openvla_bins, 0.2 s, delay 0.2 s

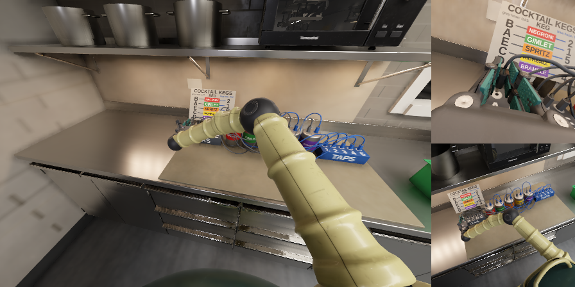R -168 -137 951, 19 -58 79, 98 13 -14, 18. Base. Camera 603, 0 -80 -60

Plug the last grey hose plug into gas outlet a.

128 128 129 128 128 128 1 128 128 128
